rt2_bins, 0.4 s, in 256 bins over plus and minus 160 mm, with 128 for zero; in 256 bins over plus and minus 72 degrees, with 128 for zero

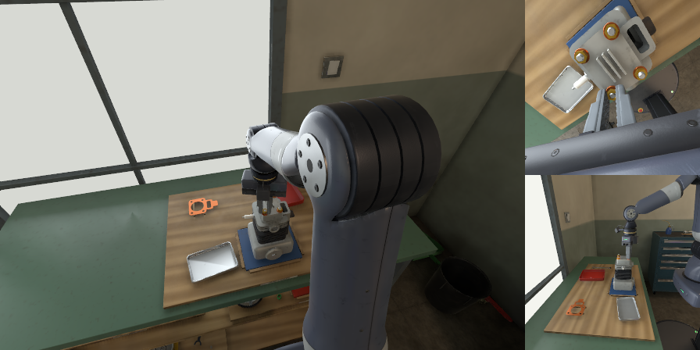R 468 16 235, -1 -1 -100, -35 -94 1, 12. Base. Camera 23 133 758, 73 -18 -65, -24 -97 0

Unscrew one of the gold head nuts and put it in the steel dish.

0 128 128 129 128 128 84 192 128 128 128
